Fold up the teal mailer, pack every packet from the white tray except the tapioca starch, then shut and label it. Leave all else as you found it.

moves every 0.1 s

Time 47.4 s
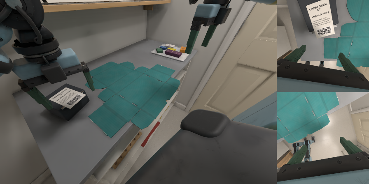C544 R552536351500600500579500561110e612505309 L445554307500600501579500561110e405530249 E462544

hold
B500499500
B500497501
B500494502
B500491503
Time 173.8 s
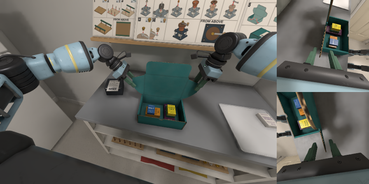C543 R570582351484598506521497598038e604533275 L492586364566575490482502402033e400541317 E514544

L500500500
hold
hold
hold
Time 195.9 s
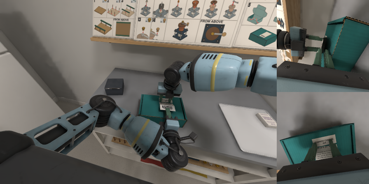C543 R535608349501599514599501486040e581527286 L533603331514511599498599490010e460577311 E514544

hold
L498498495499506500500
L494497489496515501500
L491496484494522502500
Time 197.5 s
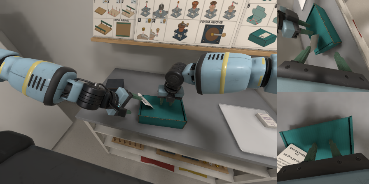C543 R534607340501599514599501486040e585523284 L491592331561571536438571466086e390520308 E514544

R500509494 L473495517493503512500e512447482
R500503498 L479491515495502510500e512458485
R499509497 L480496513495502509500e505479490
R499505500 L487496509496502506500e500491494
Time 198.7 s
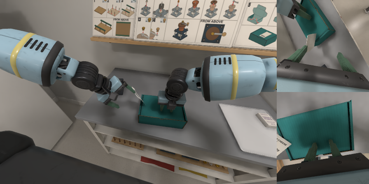C543 R533607330501599514599501486040e588520281 L481589337551582527427558463100e392503301 E514544

R499512494
R500509497
hold
R500505499
hold
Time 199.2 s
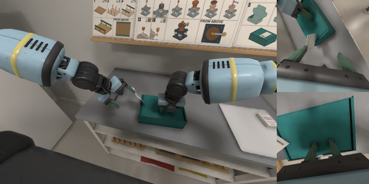C543 R532608330501599515599501486040e588521282 L481589337551582527427558463100e392503301 E514544

hold
R500493499e499492498
R501480499
R503470500
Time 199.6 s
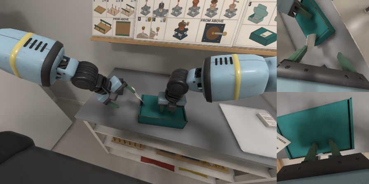C544 R532604329501599514599501486040e588518280 L481589337551582526427557463100e392503300 E514544

R507470498500500500518
R521475498
R534480498500500500527
R542485497e530494478
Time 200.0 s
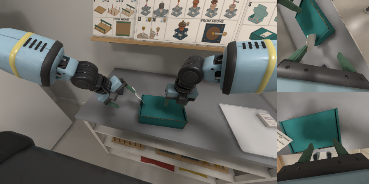C543 R541593328501599514599501486072e596513274 L481589337551582526427558463100e392503300 E514544

R544488496499500500523e528494477
R545489496
R545490496500500499519
R542490496500500499500
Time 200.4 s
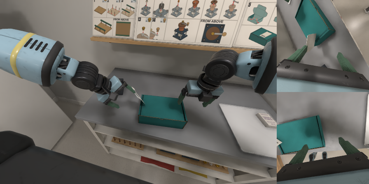C543 R560588327501599514599501486109e609513264 L481589337551582526427558463100e392503301 E514544

R537491496
R522495498e510499488
hold
hold
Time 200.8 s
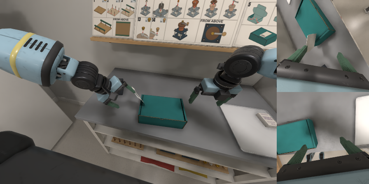C543 R570586326501599514599501486110e614513258 L481589337551582527427558463100e392503301 E514544

hold
R500500500
hold
L501496500
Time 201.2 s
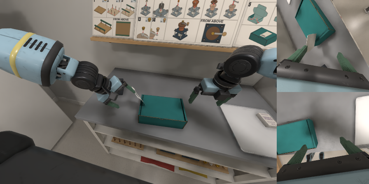C543 R570586326502599514599500486110e613512258 L481589337551582527427558463100e392503301 E514544

L502488499e493504498
R500500500 L506485498501497498491e491508499
L512491497502492495500e496510504
L519498496503487492481e499521512
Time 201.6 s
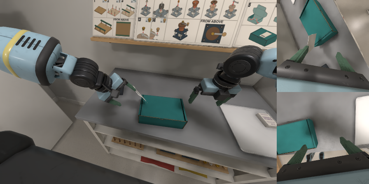C543 R570586326502599514599500486110e614513258 L484585336552580531431560460091e390505301 E514544

L523500495504485490500e499536518
L524501496505484489490e503539521
L523500496505484489500
L524500495505484489490
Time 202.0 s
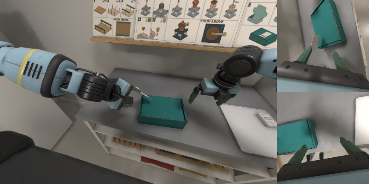C543 R570586326502599514599500486110e614512258 L494585334554569548452572451070e392519309 E514544

L524501495505484489500
L524501496505484489490
L523501496505484489500
L524501496506485490488
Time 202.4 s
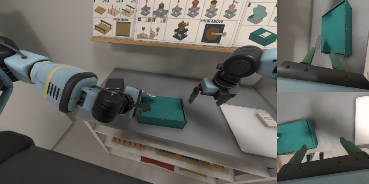C543 R570586326502599514599500486110e613513258 L504585332551556565477582447050e406529318 E514544

L527502496507486493500e557515515
L530503496508486496488
L531503496509486497500
L530503496510486497489
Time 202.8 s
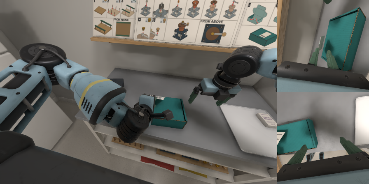C543 R570586326502599514599500486110e613513258 L516586331540544580494589454026e432536323 E514544

L529503496510486497500
L529503496509486497492e560517491
L529503496509486497500e556515487
L522503496507489498500
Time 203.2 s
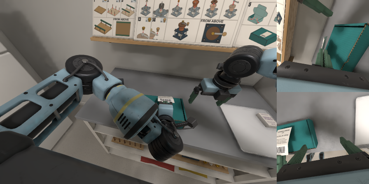C543 R570586326502599514599500486110e613512258 L529587329523531592507594467003e457544320 E514544

L510501498
hold
hold
hold
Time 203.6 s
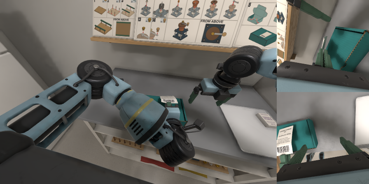C543 R570586326502599514599500486110e614513258 L532588328519528594510595470003e462546318 E514544

hold
R484503510500501500483 L499509499
R466505521500501500463 L498518499
R455507527 L497521499498500500500
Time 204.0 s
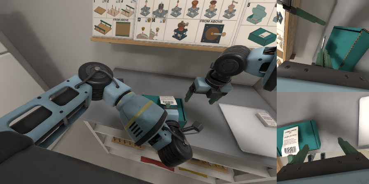C543 R563587330502599514599500485090e608513265 L531591328519528594509595470003e462548318 E514544

R453507528500500500463e461504534 L498519498497500500500
R453507528500501501500e457504532 L499517495496500500500
R455508527501501501479e458506528 L499515494494500501500
R460515523 L499513495493500501500
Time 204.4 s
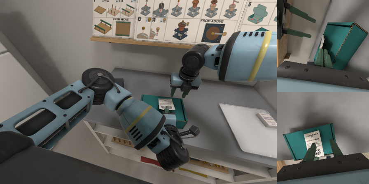C543 R544590342502599513599500484040e590515278 L531599326519534592509593464003e462553318 E514544

R469521519 L499511497494500501500
R483532511 L500509497
R494533505 L501502499499500500500
R500527501
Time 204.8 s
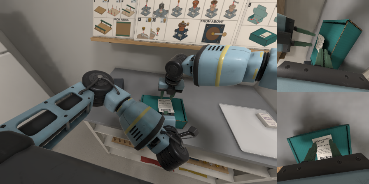C543 R535602348502599514599501484040e582524285 L531602325519539590508591459003e461554317 E514544

R501520500
R500515500e498505502 L499500500
R500511500
R500510499
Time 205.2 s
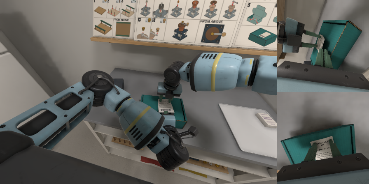C543 R535608348502599515599500484041e581526286 L531602326519539590508591459003e461554318 E514544

hold
hold
hold
L499499498
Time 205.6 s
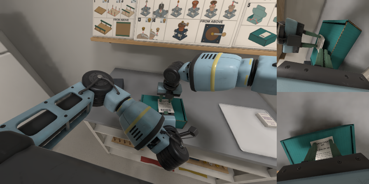C543 R535608348502599514599500484041e581526286 L531602326519539590508591459003e461554318 E514544

L498499495
L498499492
L498499489
L498498485e506499498
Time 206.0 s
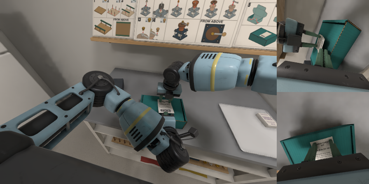C543 R534608347502599514599500484040e581526286 L530602324518539590508591459004e462555318 E514544

R502509502 L498497482
L498496480
L498497482
L499499492
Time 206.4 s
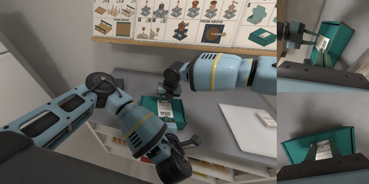C543 R535608348502599514599501484040e581526287 L529601317519539590508591459003e465555317 E514544

hold
hold
hold
hold
L501500503
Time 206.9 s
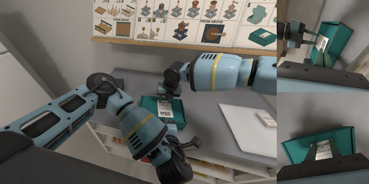C543 R535608348501599514599501484040e581526286 L529601316519539590508591459003e465556316 E514544

hold
hold
hold
L491496505496508505505
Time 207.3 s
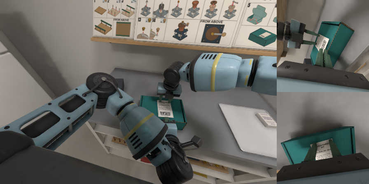C543 R534608348501599514599501484040e581526286 L529601317520540590507591458003e465556317 E514544

R502507500 L481492509491515511506
R499501498500497499500 L475490511489518513500
R497493494500495499500 L475491512489518512511e445466512
R495490485500495499500 L471490516490518511500e434465508
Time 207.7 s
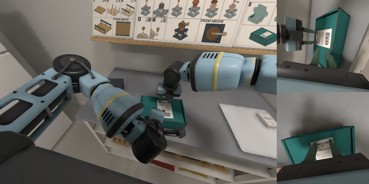C544 R533606345502599514599500488040e581525285 L518596321533557575478582447019e444543322 E514544

R496492478500497499500 L466490519490518509510e426468500
R496501476 L462491523490518507500e421473491
R498506480 L461491526489517507512
R500512488 L461492526489517507500
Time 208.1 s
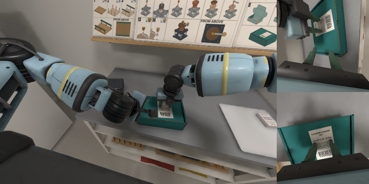C543 R532607337502599514600499490040e585521283 L502592332542572556454570445042e412531320 E514544

R500513495 L463492524490516506523
R499509498 L468493520492512506500
R499505498 L473494515494509506532
R499499496e500502501 L476495513495507506500e481488486
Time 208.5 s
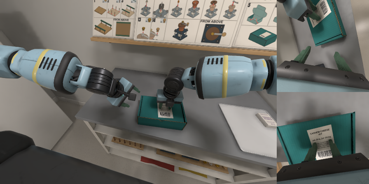C543 R532608336502599514599500490040e585522283 L489589340543581540439559447086e392524311 E514544

R499492493e501492497 L476494512495507505531e485491487
R499490487e503486494 L476494511495507505500e486493488
R498493481e504487494 L477495510496506505500
R499503481 L486498506497504504500
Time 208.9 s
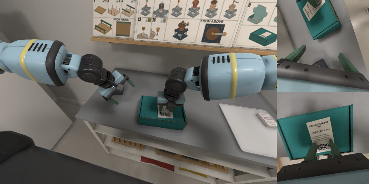C543 R531605329502599514600500490040e587518282 L479587344541586531431551449110e386521306 E514544

R500506488
R500513492
R499513496 L500501500
R499507498
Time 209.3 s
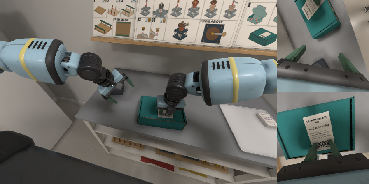C543 R531608327502599515599500490040e587519281 L478587345540587530430550449110e385521306 E514544

R499507498
hold
hold
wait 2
L499500499
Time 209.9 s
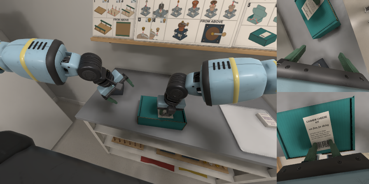C543 R531608327501599515599500490040e588519281 L478587345540587530430550449110e385521306 E514544

hold
hold
hold
R499494498
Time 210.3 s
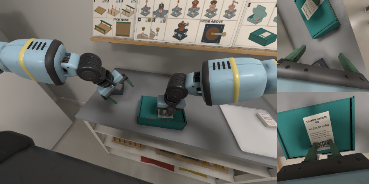C543 R531608327501599514599500490040e588519281 L478587344540587530430550449110e385521305 E514544

R500482498
R502471500e503484492
R507470499500500500518e508483489
R520474498e516485485
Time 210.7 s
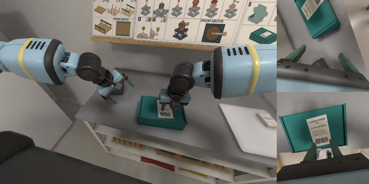C543 R533597326502599514600500490051e590513278 L478587344540587530430550449110e385521305 E514544

R533479498500501500533
R542485497500502500500
R545488496499503500523 L500501500
R545489496
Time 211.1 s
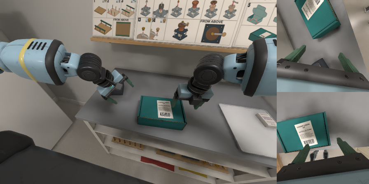C543 R551590325502599514599500487095e602511269 L478587344540587530430550449110e385521305 E514544

R545489496500502500519e528499474
R543490496500502500500e524498475
R537491497500502500500
R521495499
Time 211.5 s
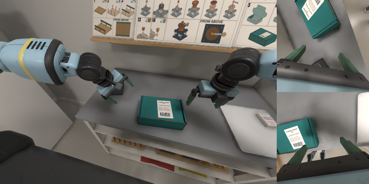C543 R568586323501599514599501485110e613511258 L478587344540587530430550449110e385521305 E514544

R507499500
hold
hold
hold
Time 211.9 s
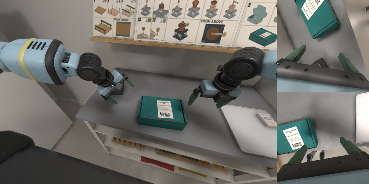C543 R569586323502599514599500485110e614511257 L478587344540587530430550449110e385521305 E514544

hold
hold
hold
hold
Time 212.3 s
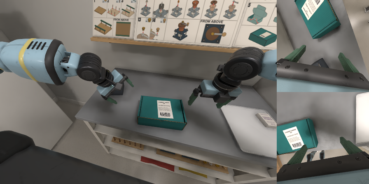C543 R569586323502599514599500485110e614511257 L478587344540587530430550449110e385521305 E514544

hold
hold
hold
hold
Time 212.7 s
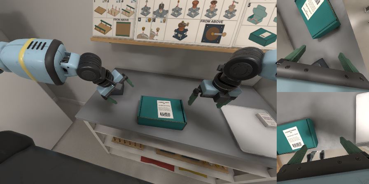C543 R568586323502599514599500485110e614511257 L478587344540587530430550449110e385521305 E514544

done
